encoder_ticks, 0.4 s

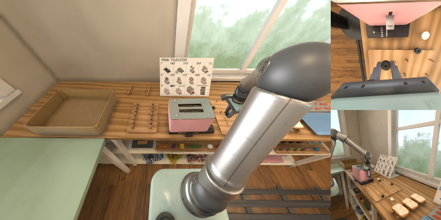R joints 27 19 -5 113 2 49 -129, 424 -240 940, 0 0 -100, 100 9 0, 26. Torso joints 474. Base. Camera 9 150 1480, 64 0 -77, 0 -100 0
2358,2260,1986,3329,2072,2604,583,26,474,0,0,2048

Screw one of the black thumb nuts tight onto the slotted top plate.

2319,2182,2057,3270,2041,2742,435,16,474,0,0,2048
